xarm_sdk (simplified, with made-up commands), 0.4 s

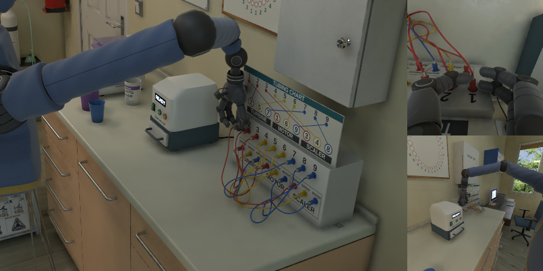R 848 -78 1063, 4 1 -100, -19 98 0, 13, tips 0 -19 158, 15 17 160, -15 17 160. Base. Camera 79 -1747 1909, 33 84 -44, 94 -34 5
arm.set_servo_cartesian([847.9, -77.8, 1063.2, 180.0, 2.5, -168.9])
arm.set_gripper_position(74)
arm.move_thumb(0.0, -18.6, 157.6)
arm.move_index(15.2, 17.3, 160.0)
arm.move_middle(-15.2, 17.1, 160.2)
base.move(0.0, 0.0, 0.0)

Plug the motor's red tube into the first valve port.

arm.set_servo_cartesian([849.3, -78.5, 1066.7, 180.0, 2.7, -168.7])
arm.set_gripper_position(83)
arm.move_thumb(0.0, -20.3, 158.4)
arm.move_index(15.2, 17.1, 159.9)
arm.move_middle(-15.2, 16.8, 160.0)
base.move(0.1, -0.1, 0.0)
